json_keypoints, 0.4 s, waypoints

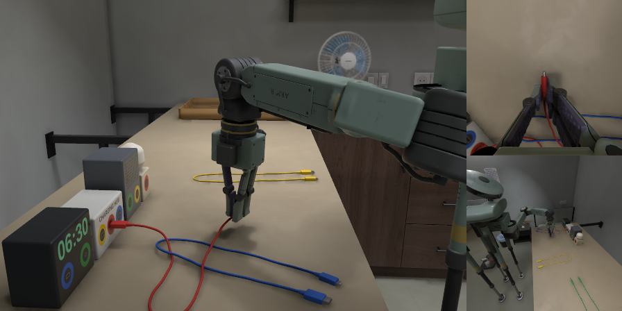R 616 62 44, 4 -7 -100, -88 47 -6, 10. Base. Camera 560 814 354, 8 -96 -26, -100 -8 0
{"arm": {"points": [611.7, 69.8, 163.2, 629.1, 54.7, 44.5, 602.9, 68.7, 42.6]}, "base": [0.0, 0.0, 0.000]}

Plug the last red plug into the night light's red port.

{"arm": {"points": [587.7, 59.7, 177.9, 642.3, 35.6, 73.3, 623.9, 36.7, 65.4]}, "base": [-0.4, -0.3, 0.000]}
